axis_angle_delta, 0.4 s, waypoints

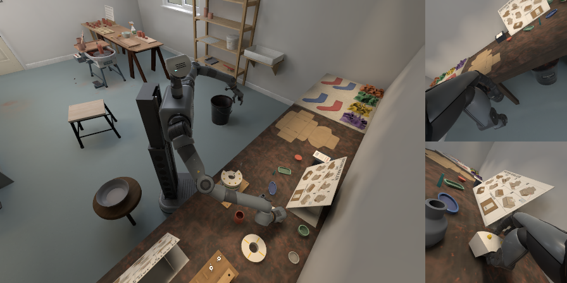R 659 -472 778, 29 15 -95, 91 26 31, 22, tips 16 19 123, 26 71 125, 6 44 64, -13 41 58. L 519 539 907, 3 -4 -100, -90 44 -5, 31, tips 16 -14 123, 26 -78 125, 6 -44 75, -13 -40 66. Base. Camera 208 -891 1859, 4 69 -72, 100 -2 4

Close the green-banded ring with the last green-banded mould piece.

right position: -0.9 0.7 8.5; rotation: -0.01 -0.01 1.00 7.5; gripper: 0.7; thumb: 0.3 2.0 -0.4; index: -0.1 -1.9 -0.5; middle: 0.0 0.1 -0.1; ring: 0.0 0.2 -0.1
left position: -0.1 0.0 0.0; rotation: -0.88 0.46 -0.08 0.2; gripper: 3.1; thumb: 0.0 0.0 0.0; index: 0.0 0.0 0.0; middle: 0.0 0.0 0.0; ring: 0.0 0.0 0.0
base: 0.0 0.0 0.0
